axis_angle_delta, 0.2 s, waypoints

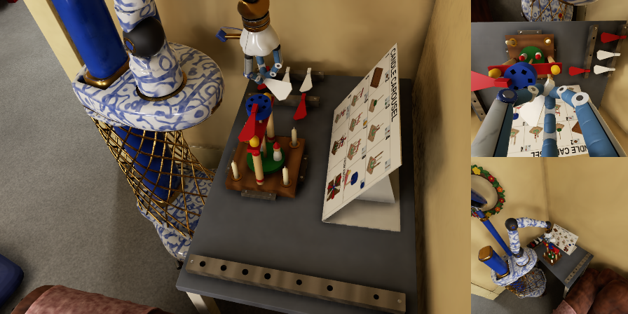R 415 32 1083, -2 9 -100, 26 96 8, 5, tips 0 -19 146, 6 4 146, -5 4 145. Base. Camera 839 -630 1694, -43 49 -75, 84 52 -14

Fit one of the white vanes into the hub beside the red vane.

position: 3.2 -4.1 0.2; rotation: -0.12 -0.31 0.94 1.6; gripper: 0.9; thumb: 0.0 1.9 -1.0; index: -2.2 -1.3 -1.7; middle: 2.1 -1.3 -1.7
